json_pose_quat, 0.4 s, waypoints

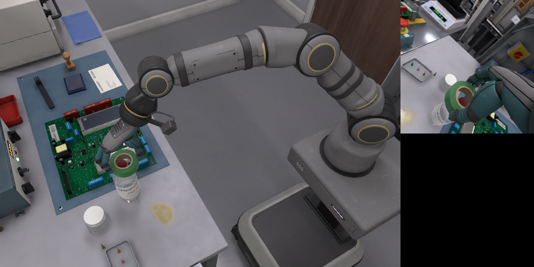R 622 -168 183, 0 9 -100, 100 -4 -1, 54, tips 13 7 105, 18 73 105, 3 73 105. Camera 660 248 802, -29 -53 -80, -88 47 1
{"arm": {"position": [0.622, -0.168, 0.183], "rotation": [0.033, -0.719, -0.694, -0.030], "gripper": 0.054, "thumb": [0.013, 0.007, 0.105], "index": [0.018, 0.073, 0.105], "middle": [0.003, 0.073, 0.105]}}

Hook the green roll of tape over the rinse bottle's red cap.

{"arm": {"position": [0.630, -0.188, 0.179], "rotation": [0.031, -0.720, -0.693, -0.031], "gripper": 0.039, "thumb": [0.014, 0.027, 0.102], "index": [0.017, 0.060, 0.105], "middle": [0.003, 0.067, 0.104]}}
